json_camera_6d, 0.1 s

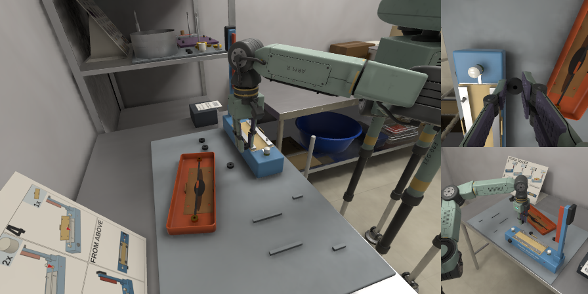R 74 -13 657, 5 84 55, -95 21 -23, 22. Base. Camera 1281, -6 -83 -55
{"arm": {"position": [0.074, -0.013, 0.657], "rotation": [0.307, 0.509, -0.804, -0.951, 0.207, -0.231], "gripper": 0.022}, "base": [0.000, 0.000, 0.000]}

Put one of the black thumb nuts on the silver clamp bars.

{"arm": {"position": [0.115, -0.047, 0.681], "rotation": [0.306, 0.509, -0.804, -0.950, 0.214, -0.226], "gripper": 0.000}, "base": [0.000, 0.000, 0.000]}
